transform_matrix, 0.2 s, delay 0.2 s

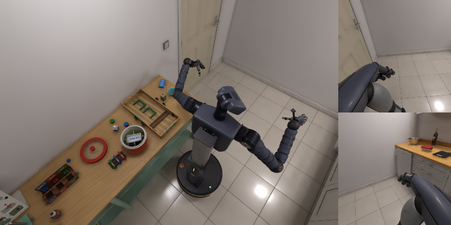R 570 -424 234, 56 37 -74, 65 -75 12, 96, tips 15 -26 115, 21 120 115, 4 120 117, -12 120 113, -28 117 92. L 590 447 229, 9 -52 -85, -98 -18 0, 95, tips 15 8 124, 21 -102 125, 4 -102 125, -13 -102 121, -28 -102 104. Base. Camera -600 -165 1501, 40 37 -84, 62 -78 -5
right matrix: 0.513 0.654 0.556 0.570 0.552 -0.747 0.370 -0.424 0.658 0.117 -0.744 0.234; gripper: 0.096; thumb: 0.015 -0.026 0.115; index: 0.021 0.120 0.115; middle: 0.004 0.120 0.117; ring: -0.012 0.120 0.113; little: -0.028 0.117 0.092
left matrix: 0.153 -0.984 0.090 0.590 -0.836 -0.178 -0.519 0.447 0.527 0.004 -0.850 0.229; gripper: 0.095; thumb: 0.015 0.008 0.124; index: 0.021 -0.102 0.125; middle: 0.004 -0.102 0.125; ring: -0.013 -0.102 0.121; little: -0.028 -0.102 0.104
base: 0.000 0.000 0.000

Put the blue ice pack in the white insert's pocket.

right matrix: 0.513 0.654 0.556 0.571 0.552 -0.747 0.370 -0.424 0.657 0.117 -0.744 0.234; index: 0.021 0.119 0.116; ring: -0.013 0.120 0.113
left matrix: 0.272 -0.953 0.132 0.576 -0.818 -0.302 -0.491 0.472 0.507 0.026 -0.861 0.223; gripper: 0.085; thumb: 0.015 0.004 0.124; index: 0.021 -0.096 0.126; middle: 0.004 -0.095 0.125; ring: -0.013 -0.095 0.121; little: -0.027 -0.099 0.106
